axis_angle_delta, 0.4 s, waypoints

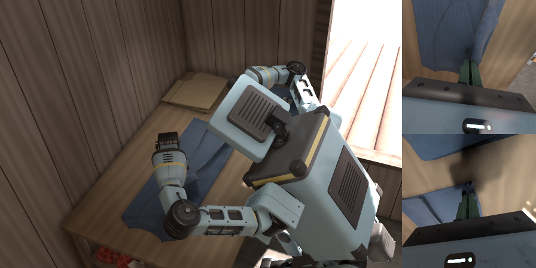R 448 -291 69, 1 0 -100, -100 0 -1, 3. L 493 213 160, 0 1 -100, -100 -1 0, 3. Base. Camera -172 1122 1402, 37 -64 -67, -89 -44 -8

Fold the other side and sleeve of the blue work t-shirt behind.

right position: 1.6 0.0 -1.0; rotation: -0.29 -0.95 -0.09 0.1; gripper: 0.0
left position: 4.8 0.1 -3.0; rotation: 0.19 -0.95 -0.25 0.2; gripper: 0.2
